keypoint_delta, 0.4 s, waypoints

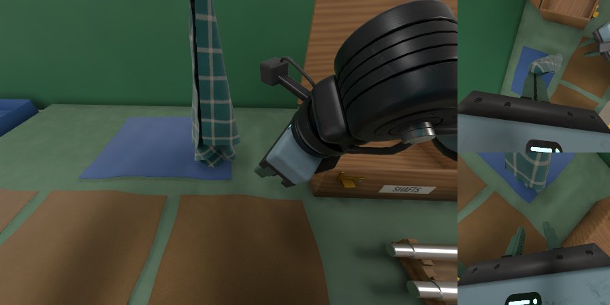R 71 228 231, -24 85 47, 60 -25 76, 37. L -63 -43 331, 23 88 42, 10 41 -91, 3. Base. Head 0 42. Camera 1228, 0 67 74, 100 0 0

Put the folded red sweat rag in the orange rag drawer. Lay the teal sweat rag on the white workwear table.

R439516464513468572538474528 L500500500500501496499497504 E499500
